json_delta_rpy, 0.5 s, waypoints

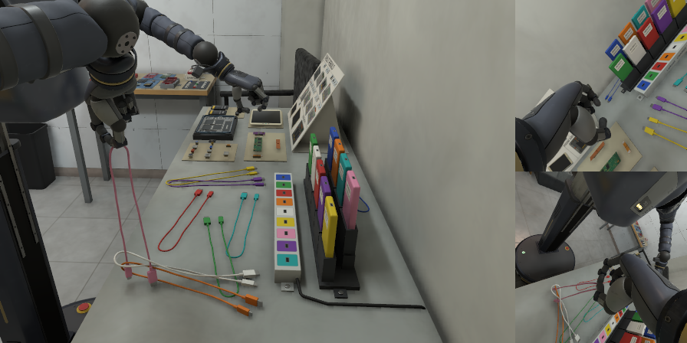R 290 -197 1021, 13 11 -99, -61 79 0, 0, tips 19 39 107, 22 51 108, 6 46 62, -10 43 56, -22 42 51. L 490 339 913, 30 0 -96, -90 34 -28, 14, tips 17 -26 107, 17 -67 107, 6 -43 75, -10 -40 66, -21 -39 60. Base. Camera 536 -781 1265, -3 90 -44, 100 4 1

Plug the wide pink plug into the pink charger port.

{"right": {"position": {"x": 6.8, "y": -21.8, "z": 56.0}, "rotation": {"roll": -0.1, "pitch": -0.3, "yaw": 0.0}, "thumb": {"thumb_x": -1.0, "thumb_y": 9.0, "thumb_z": -5.7}, "index": {"index_x": -1.2, "index_y": -7.4, "index_z": -5.5}, "middle": {"middle_x": 0.0, "middle_y": 0.1, "middle_z": 0.0}, "ring": {"ring_x": -0.1, "ring_y": 0.3, "ring_z": -0.2}, "little": {"little_x": 0.4, "little_y": 0.0, "little_z": 0.0}}, "left": {"position": {"x": -0.8, "y": -0.1, "z": 0.7}, "rotation": {"roll": 0.1, "pitch": 0.1, "yaw": -0.1}, "grip": 0.14, "thumb": {"thumb_x": 0.0, "thumb_y": 0.1, "thumb_z": 0.0}, "index": {"index_x": -0.5, "index_y": 0.0, "index_z": 0.4}, "middle": {"middle_x": 0.0, "middle_y": 0.0, "middle_z": 0.4}, "ring": {"ring_x": 0.1, "ring_y": -0.2, "ring_z": 0.1}, "little": {"little_x": -0.4, "little_y": 0.0, "little_z": 0.0}}, "base": {"forward": -0.3, "left": 0.0, "turn_left": 0.0}}
